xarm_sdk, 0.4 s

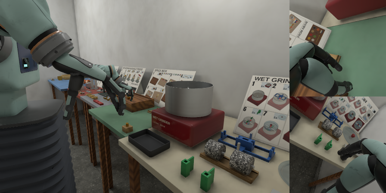R 310 -428 261, 0 0 -100, 100 0 0, 81, tips 13 -10 103, 18 89 104, 3 90 105. L 508 188 109, 1 1 -100, -97 24 -1, 14, tips 13 -20 105, 13 -58 105, 5 -37 62. Base. Camera 312 -739 364, 31 92 -24, 95 -32 -2
right.set_servo_cartesian([309.9, -428.3, 261.2, -179.9, -0.1, 90.0])
right.set_gripper_position(850)
right.move_thumb(12.6, -10.3, 103.3)
right.move_index(17.8, 89.0, 104.3)
right.move_middle(3.4, 89.6, 105.3)
left.set_servo_cartesian([508.5, 188.5, 108.7, -179.4, 0.7, -103.8])
left.set_gripper_position(153)
left.move_thumb(12.9, -20.3, 104.6)
left.move_index(12.7, -58.2, 105.5)
left.move_middle(5.5, -36.6, 62.2)
base.move(0.0, 0.0, 0.0)

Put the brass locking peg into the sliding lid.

right.set_servo_cartesian([310.0, -428.7, 261.0, -179.9, -0.1, 90.0])
left.set_servo_cartesian([483.8, 93.1, 108.5, -180.0, 0.4, -103.3])
left.set_gripper_position(160)
left.move_thumb(13.0, -19.8, 104.7)
left.move_index(12.5, -58.6, 105.5)
left.move_middle(5.4, -36.6, 62.3)
